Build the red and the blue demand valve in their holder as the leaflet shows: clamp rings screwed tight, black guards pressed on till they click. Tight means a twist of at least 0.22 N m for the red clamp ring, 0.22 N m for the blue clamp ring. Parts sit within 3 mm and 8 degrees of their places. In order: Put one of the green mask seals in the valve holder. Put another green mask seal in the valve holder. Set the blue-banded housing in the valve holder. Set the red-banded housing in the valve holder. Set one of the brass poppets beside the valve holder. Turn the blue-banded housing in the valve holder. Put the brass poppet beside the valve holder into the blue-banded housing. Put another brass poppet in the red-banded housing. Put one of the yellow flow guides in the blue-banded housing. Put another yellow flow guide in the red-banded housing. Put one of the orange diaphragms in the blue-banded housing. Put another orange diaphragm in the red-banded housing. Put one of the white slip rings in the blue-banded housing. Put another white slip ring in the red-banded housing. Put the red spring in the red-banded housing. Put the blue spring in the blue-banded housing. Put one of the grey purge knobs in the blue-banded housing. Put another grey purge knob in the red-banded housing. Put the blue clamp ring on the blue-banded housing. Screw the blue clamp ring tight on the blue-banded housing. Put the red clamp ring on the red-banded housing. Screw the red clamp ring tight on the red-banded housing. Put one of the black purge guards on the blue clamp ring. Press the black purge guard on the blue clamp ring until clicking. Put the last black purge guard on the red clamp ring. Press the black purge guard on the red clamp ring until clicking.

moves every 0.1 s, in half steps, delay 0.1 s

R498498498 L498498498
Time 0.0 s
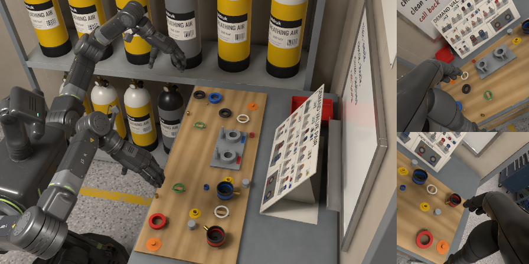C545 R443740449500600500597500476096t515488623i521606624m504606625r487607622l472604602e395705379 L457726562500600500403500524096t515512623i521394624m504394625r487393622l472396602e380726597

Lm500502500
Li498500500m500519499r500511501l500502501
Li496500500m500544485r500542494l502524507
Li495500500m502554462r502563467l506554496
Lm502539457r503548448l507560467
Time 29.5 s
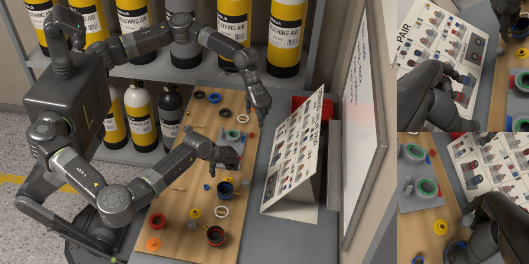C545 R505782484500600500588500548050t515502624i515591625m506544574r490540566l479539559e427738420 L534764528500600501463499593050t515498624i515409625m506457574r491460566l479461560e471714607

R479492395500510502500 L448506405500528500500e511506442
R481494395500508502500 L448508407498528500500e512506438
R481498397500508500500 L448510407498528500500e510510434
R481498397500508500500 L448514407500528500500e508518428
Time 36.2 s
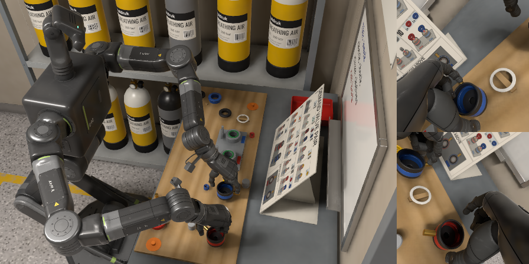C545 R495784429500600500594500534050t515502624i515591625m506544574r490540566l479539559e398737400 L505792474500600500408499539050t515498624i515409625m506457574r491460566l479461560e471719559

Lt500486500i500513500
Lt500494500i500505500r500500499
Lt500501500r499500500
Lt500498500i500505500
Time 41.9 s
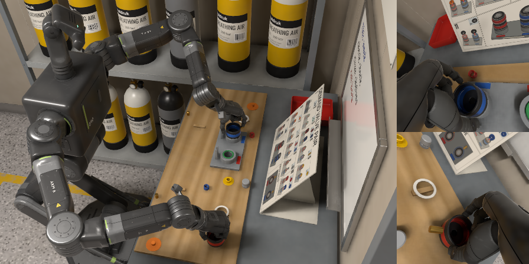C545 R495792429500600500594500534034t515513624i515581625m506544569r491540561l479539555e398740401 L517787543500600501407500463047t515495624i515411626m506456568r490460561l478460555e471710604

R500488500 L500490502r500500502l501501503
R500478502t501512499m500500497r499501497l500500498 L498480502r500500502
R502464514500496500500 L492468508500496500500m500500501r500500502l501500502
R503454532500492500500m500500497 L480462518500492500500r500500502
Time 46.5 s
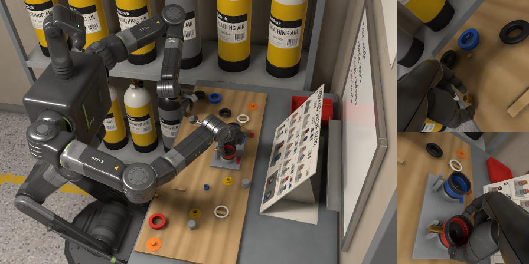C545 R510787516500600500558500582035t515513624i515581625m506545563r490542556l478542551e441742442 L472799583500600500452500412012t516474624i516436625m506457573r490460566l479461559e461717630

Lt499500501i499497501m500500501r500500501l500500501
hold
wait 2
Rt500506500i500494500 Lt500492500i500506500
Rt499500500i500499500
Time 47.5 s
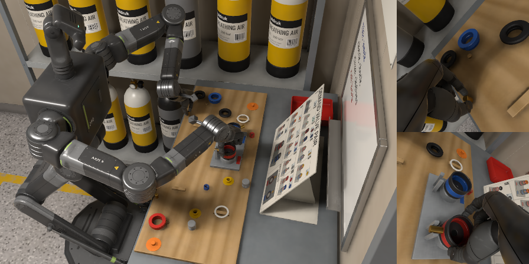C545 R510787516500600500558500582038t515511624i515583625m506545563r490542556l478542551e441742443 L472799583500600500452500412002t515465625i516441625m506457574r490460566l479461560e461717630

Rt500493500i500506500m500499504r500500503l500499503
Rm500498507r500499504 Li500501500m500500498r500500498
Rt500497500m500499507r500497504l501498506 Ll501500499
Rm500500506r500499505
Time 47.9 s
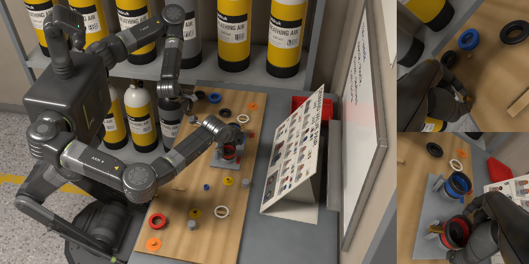C545 R510787516500600500558500582046t515504625i515589626m506543568r490541559l478541554e441742443 L472799583500600500452500412001t515465624i516440625m507456572r490460564l478461558e461717630

R498494498m500501504r500500504l500500503 L498494498
R498486498r500501503l500500502 L498488498
R492472496m500500502r500500502l500500502 L500474498500504500500
R482462490m500500501r500500502e496474482 L502460496500512500500
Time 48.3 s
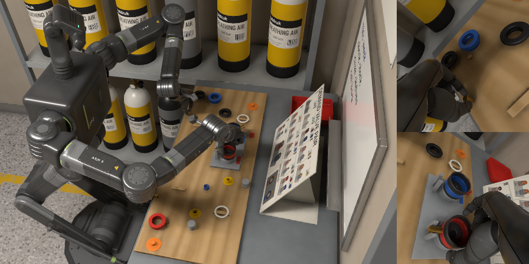C545 R510786516500600500558500582047t515504624i515589625m506544573r490541564l478539558e441742442 L472798583500600500452500412001t515465624i516440626m507456572r490460564l479461558e461717630

R461462477500498500500e485476462 L510446486500520500500
R433472458500494500500 L525438473500530500500
R411484446500494500500 L541440457500536500500e496458492
R403492440500494502500 L553450447500538500500
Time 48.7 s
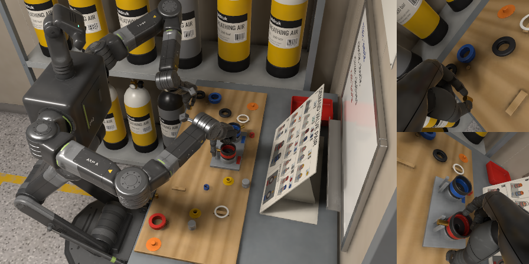C545 R501780511501600500556500583047t515504624i515589625m506544574r490541566l478539559e437738435 L476788580500600500439500421001t515465624i516440626m507456572r490460564l479461558e458712631

R403498440500492502500 L559460443500538500500
R403500442500492502500 L563466442500538498500
R401504442500492502500 L566474440500538498500
R401506442500494502500 L564480440500538498500e515486468
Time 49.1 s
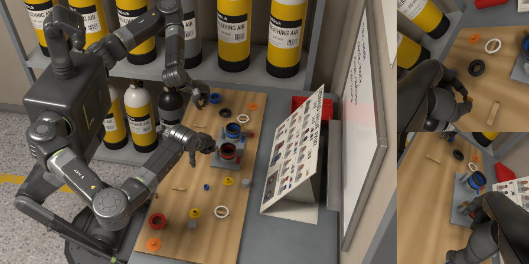C545 R482779499500600500552500585047t515504624i515589625m506544574r490541566l478539559e425739418 L488780568499600500420500440001t515465624i516440626m507456572r490460564l479461558e460706627

R399508440500492502500 L566486440500538500500e515488468
R401512442500492500500 L566488440500538500500e515492468
R401520442500492502500 L568494438498538500500e517502468
R405524444500494502500 L566496438498538498500e517504468
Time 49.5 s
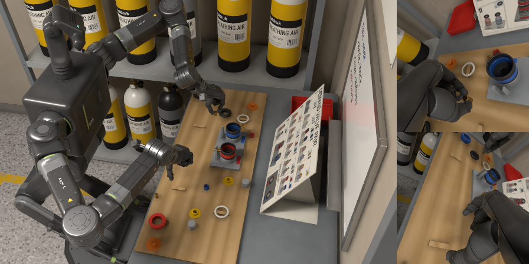C545 R462782487501600500548500588047t515504624i515589625m506544574r490541566l478539559e407739405 L502778556499600501407499463001t515465624i516440626m507456572r490460564l479461558e463704621

R415530450500494502500 L561500443498536498500e517508468
R429536460500494502500 L553506451498532498500e515510472
R449536473500494502500 L541510465498524498500
R472532485 L525514479500516500500
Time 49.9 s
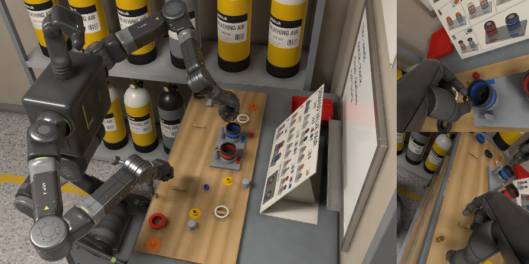C545 R447788477500600500544500590047t515504624i515589625m506544574r490541566l478539559e388739397 L514778545500600501401500486001t515465624i516440626m507456572r490460564l479461558e466705614

R488522494500498500500 L512510490500510500500
L504506496
hold
L498498502
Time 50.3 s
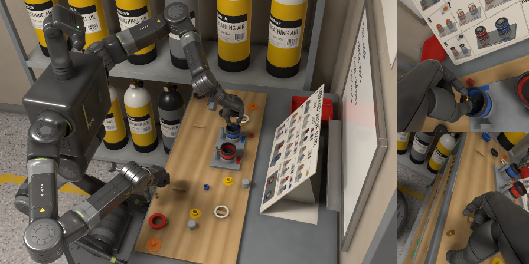C545 R444792476500600500543500590047t515504624i515589625m506544574r490541566l478539559e384740396 L517780542499600501400499492001t515465624i516440626m507456572r490460564l479461558e468706612

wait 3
R498498504
L498498504
R500498504
hold
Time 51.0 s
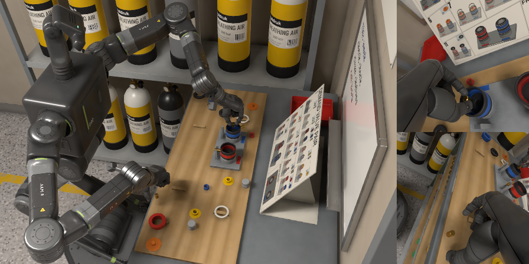C545 R444792476500600500543500590047t515504624i515589625m506544574r490541566l478539559e384740396 L516780543500600501400500492001t515465624i516440626m507456572r490460564l479461558e467707612

hold
hold
L496490502
L490486504
L472486507
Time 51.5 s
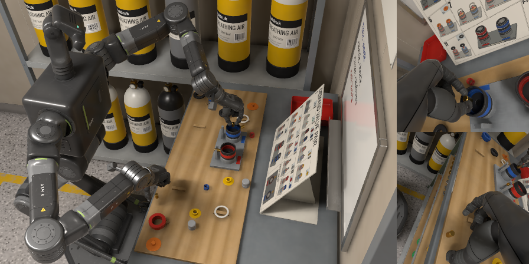C545 R445792476500600500543500590047t515504624i515589625m506544574r490541566l478539559e384740396 L516780543499600501400500492001t515465624i516440626m507456572r490460564l479461558e467706613

L452492513
L432504518
L417520522e487498530
L413536524
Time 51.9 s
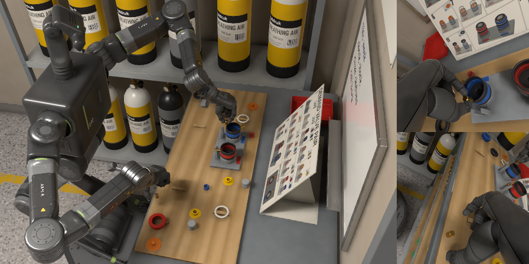C545 R445792476500600500543500590047t515504624i515589625m506544574r490541566l478539559e384740396 L508779545500600501400500492001t515465624i516440626m507456572r490460564l479461558e465706617

L419548522
L438554516
L456556511
L476546505
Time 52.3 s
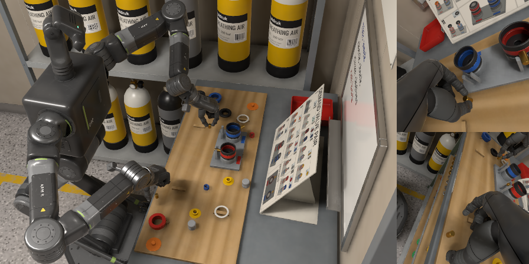C545 R444792476500600500543500590047t515504624i515589625m506544574r490541566l478539559e384740396 L492788549500600501400500492001t515465624i516440626m507456572r490460564l479461558e465709620

L488534504e506516496
L496520502e504506496
L498512502e502506498
L498514502e504508496
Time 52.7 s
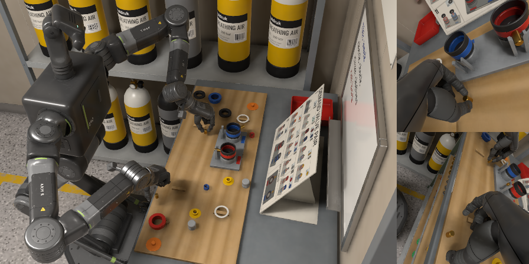C545 R445792476500600500543500590047t515504624i515589625m506544574r490541566l478539559e384740396 L489795550500600500400500492001t515465624i516440626m507456572r490460564l479461558e466713619

Re500498498 L500514500
L498516500
L500504500
hold
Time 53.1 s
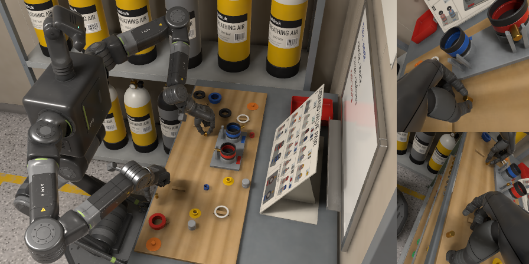C545 R445792476500600500543500590047t515504624i515589625m506544574r490541566l478539559e384739396 L490798549500600501400500492001t515465624i516440626m507456572r490460564l479461558e467714618

R498498502
hold
hold
Lt500499500
Li500501500
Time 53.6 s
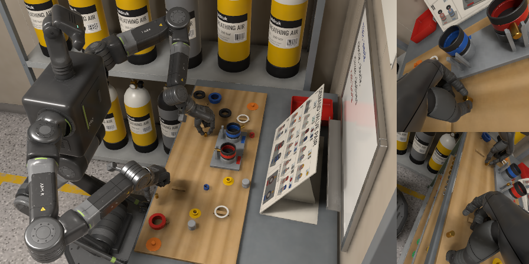C545 R444792476500600500543500590047t515504624i515589625m506544574r490541566l478539559e384739396 L489799550500600501400500492001t515465624i516440626m507456572r490460564l479461558e467714618

Lt500501500i500499500
Lt500501500i500498500
Lt500502500i500498500
Lt500503500i499497500
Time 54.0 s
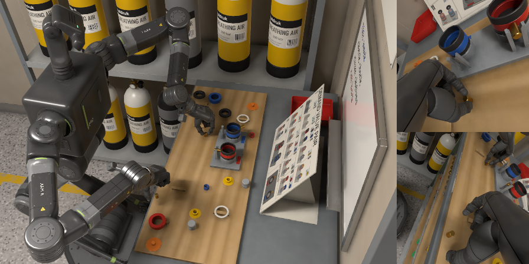C545 R444792476500600500543500590047t515504624i515589625m506544574r490541566l478539559e384739396 L489799550500600501400500492003t515466625i516439626m507456572r490460564l479461558e467714618

Lt500508500i499493500m500500501r500500501l500500501
Lt500512500i499488500m500500502r500500502
Lt501516500i500485500l500500502
Lt500517500i500483500l500500501
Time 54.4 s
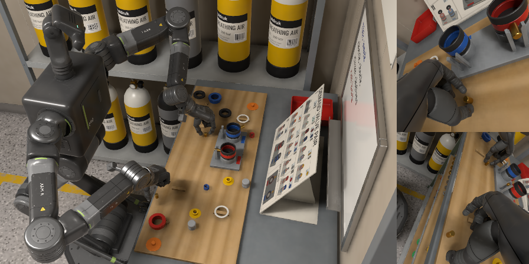C545 R444792476500600500543500590047t515504624i515589625m506544574r490541566l478539559e384739396 L489799550500600501400500492015t514474625i515432626m507456573r490460565l479461558e467714618

Lt500518500i500483500
Lt500513500i500488500
Lm500500501
hold
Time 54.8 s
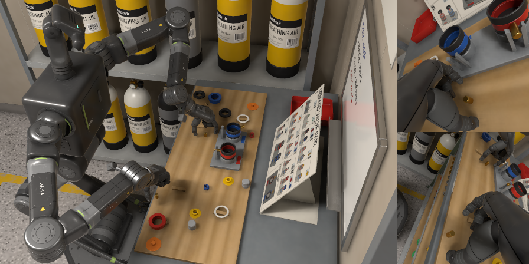C545 R444792476500600500543500590047t515504624i515589625m506544574r490541566l478539559e384739396 L489799550500600501400500492046t515495625i515411626m507456574r490460566l479461559e467714618

hold
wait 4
L498496500
L498494500
L500486500
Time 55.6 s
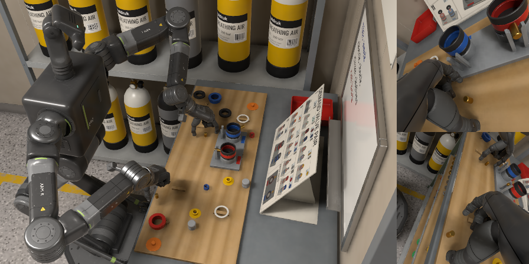C545 R444792476500600500543500590047t515504624i515589625m506544574r490541566l478539559e384739396 L489799550500600501400500492050t515497625i515409626m507456574r490460566l479461559e467714618

L500480500500502500500
L500472500498512500500
L498468500498522500500
L500466502500532500500
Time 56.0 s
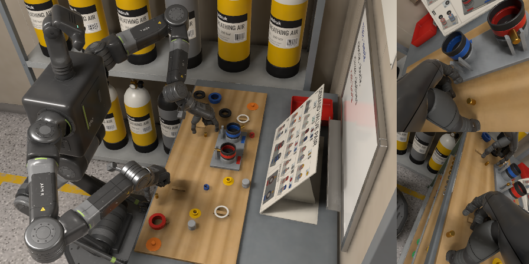C545 R444792476500600500543500590047t515504624i515589625m506544574r490541566l478539559e384739396 L489795549500600500400500497050t515497625i515409626m507456574r490460566l479461559e466713620

L502464502500538500500
L504464500500540500500
L506466498500540500500e473504543
L508466498500540500500
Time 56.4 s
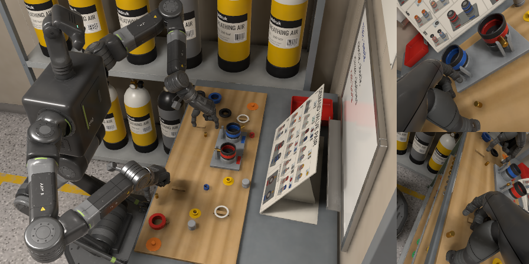C545 R444792476500600500543500590047t515504624i515589625m506544574r490541566l478539559e384739396 L490788549500600501403499523050t515497625i515409626m507456574r490460566l479461559e461709627

L510468500498540500500
L514466498498542500500
L516470496500542500500
L518470494500540500500
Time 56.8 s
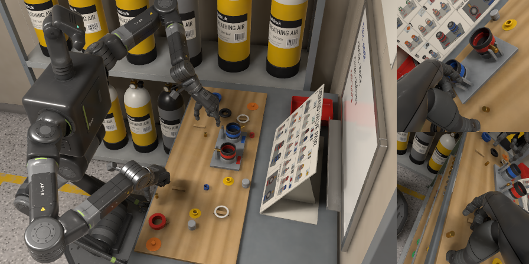C545 R444792476500600500543500590047t515504624i515589625m506544574r490541566l478539559e384740396 L493782549500600500413499549050t515497625i515409626m507456574r490460566l479461559e455709634

L520472494500540500500
L524476495500540500500
L526480495500540498500e500504502
L528482493498540498500e506512496
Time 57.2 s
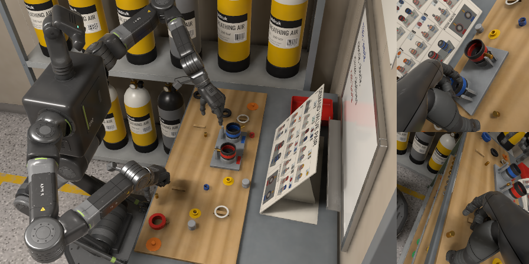C545 R444792476500600500543500590047t515504624i515589625m506544574r490541566l478539559e384740396 L497777548500600501430499572050t515497625i515409626m507456574r490460566l479461559e453707636

L528486493498542500500e508514496
L530490493500542500500
L532492493500542500500
L532494493500542500500
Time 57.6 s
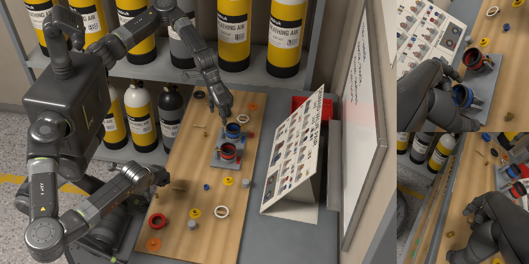C545 R444792476500600500543500590047t515504624i515589625m506544574r490541566l478539559e384739396 L503775546500600500453500588050t515497625i515409626m507456574r490460566l479461559e455709635

L532498493500542500500
L530502493500540498500
L530504493500540498500
L528506493500542500500
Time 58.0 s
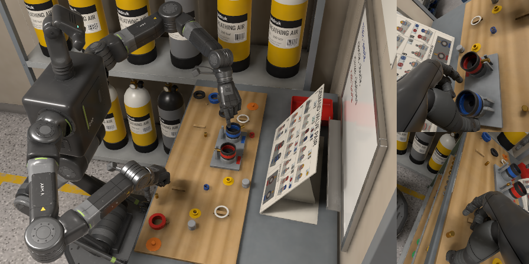C545 R444792476500600500543500590047t515504624i515589625m506544574r490541566l478539559e384739396 L510775545500600500479500598050t515497625i515409626m507456574r490460566l479461559e460714630

L528510493500542500500
L524512493500536500500
L518512494500530498500e519514464
L508510498500522498500e513510476
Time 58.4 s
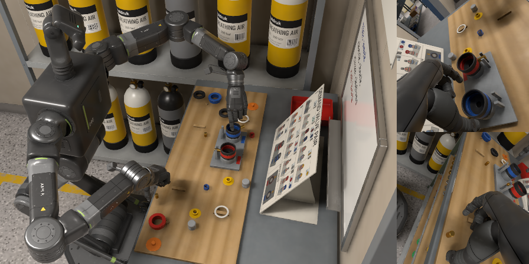C545 R445792476500600500543500590047t515504624i515589625m506544574r490541566l478539559e384739396 L516777543500600500506500600050t515497625i515409626m507456574r490460566l479461559e466720622

L502508500500514500500e508508484
Le504504492
L500498500500502500500
hold
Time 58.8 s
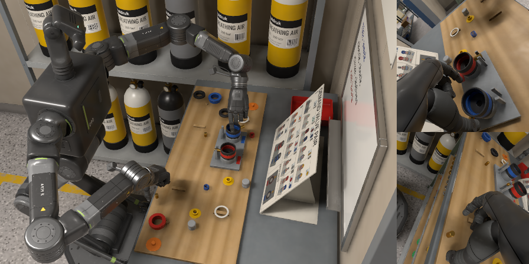C545 R444792476500600500543500590047t515504624i515589625m506544574r490541566l478539559e384739396 L517779543500600500515500599050t515497625i515409626m507456574r490460566l479461559e468722618

hold
L498506500
L498512500
L500520500
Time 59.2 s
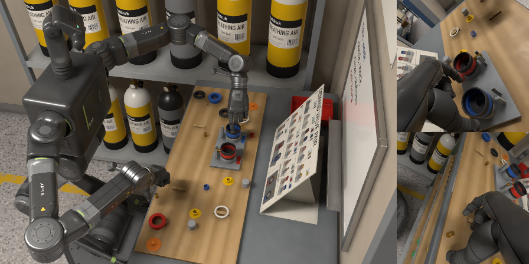C545 R444792476500600500543500590047t515504624i515589625m506544574r490541566l478539559e384739396 L517780543500600500515500599050t515497625i515409626m507456574r490460566l479461559e468722618

L500524500
L498526502
L498524502
L498516502
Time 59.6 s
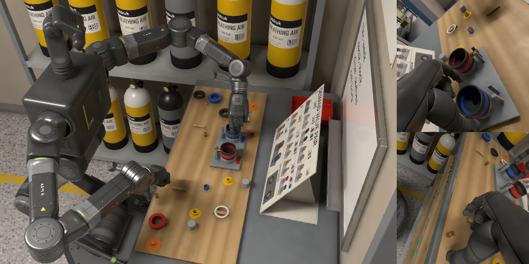C545 R444792476500600500543500590047t515504624i515589625m506544574r490541566l478539559e384739396 L517785543500600500515500599050t515497625i515409626m507456574r490460566l479461559e468724618

L498512500
hold
hold
hold
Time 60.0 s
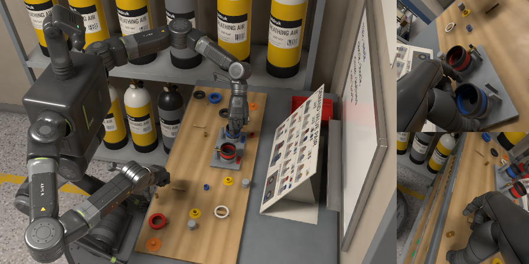C545 R444792476500600500543500590047t515504624i515589625m506544574r490541566l478539559e384739396 L517787543500600500515500599050t515497625i515409626m507456574r490460566l479461559e468726618

Li500501500
Lt500494500i500507500
Lt500490500i500510500
Lt500490500i500510500
Lt500491500i500504500
Lt500503500
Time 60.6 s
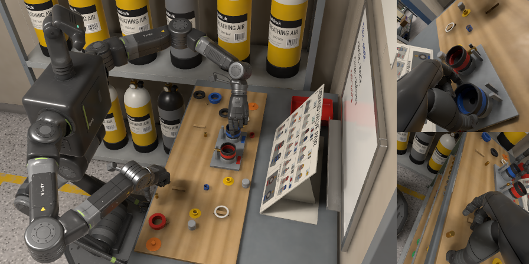C545 R444792476500600500543500590047t515504624i515589625m506544574r490541566l478539559e384739396 L517787543500600500515500599036t515489625i515419626m507456574r490460566l479461559e468726618

Lt500499499i500505499m500500499
Lt501494499i501510499m500500497r500499498l500500498
Lt501489499i501511499r500500497l501500497
L498494502m500500497r500500497
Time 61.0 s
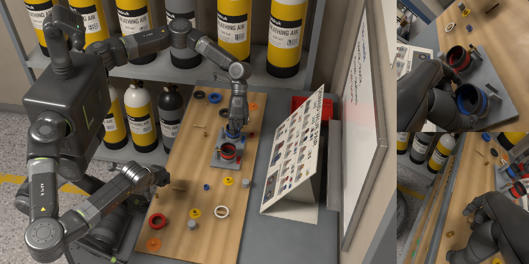C545 R444792476500600500543500590047t515504624i515589625m506544574r490541566l478539559e384739396 L517787543500600500515500599036t515489624i515421625m507456572r490459564l479461558e468726618

L498488502t500487499i501512499m500500497r500500497l501499497
L498476502m500500497r500500497
L498468500i501513498m500500497r500500497l500500498
L498466500t501488499m500500497r500500497l500500498e500478498
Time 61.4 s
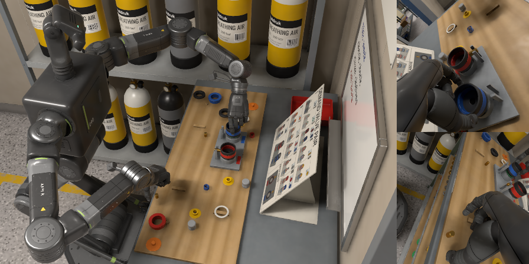C545 R444792476500600500543500590047t515504624i515589625m506544574r490541566l478539559e384739396 L517784543500600500515500599035t515488624i515421626m507456569r490460560l479460555e468725618

L498470500500498500500
L498478500500482500500m500500497r500499498l500499498
L498490502500460500500
L500496502500436500500
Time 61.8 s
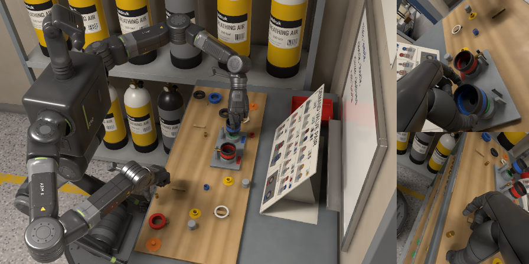C545 R444792476500600500543500590047t515504624i515589625m506544574r490541566l478539559e384739396 L517780543500600500507500600035t515489624i515422625m507456565r490459558l479460552e467722619

L498498502500420500500m500499498r499499499l500499499e477452533
L498496500500420498500
L496496500500430498500e486430500
L498496498498436500500r500499499
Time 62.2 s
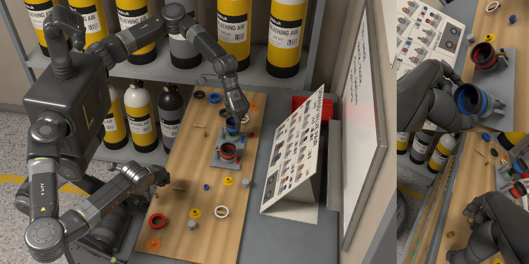C545 R444792476500600500543500590047t515504624i515589625m506544574r490541566l478539559e384740396 L517780543500600501457499590035t515489624i515422625m507455563r490458557l478458551e463713625

L498496500498438500500e494452486
L496498500500436500500e500486492
L498498500500432500500e506512496
L500496500500430500500e512530494
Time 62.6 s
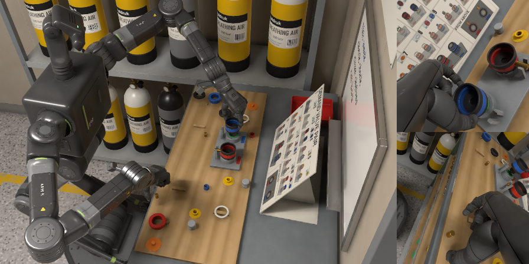C545 R444792476500600500543500590047t515504624i515589625m506544574r490541566l478539559e384739396 L516780543500600501423499564035t515489624i515422625m507455563r490458556l478458551e462704623

L500496502500416500500e520538482
L500498500500398500500
L500496498500390498500
L500496498500388498500
